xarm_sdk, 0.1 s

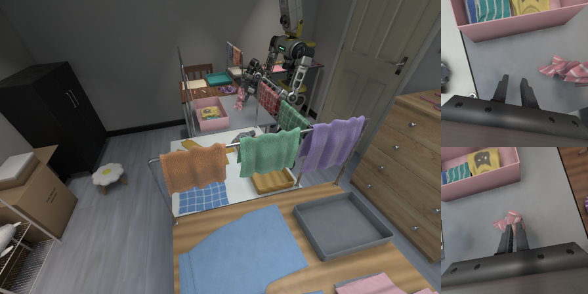R 409 -59 959, 50 -1 -87, -1 -100 0, 8. L 450 169 941, 37 -17 -91, -43 -90 0, 26. Base. Camera 885 1452 1583, -12 -76 -64, -98 21 -6
right.set_servo_cartesian([409.2, -59.4, 958.8, 179.9, -30.1, -0.4])
right.set_gripper_position(64)
left.set_servo_cartesian([449.6, 168.8, 941.0, 180.0, -24.0, -25.3])
left.set_gripper_position(198)
base.move(0.0, 0.0, 0.0)

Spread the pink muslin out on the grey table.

right.set_servo_cartesian([392.4, -66.8, 942.8, 180.0, -27.4, -0.4])
right.set_gripper_position(48)
left.set_servo_cartesian([449.5, 168.8, 940.5, 180.0, -24.1, -25.4])
base.move(0.1, 0.0, 0.0)
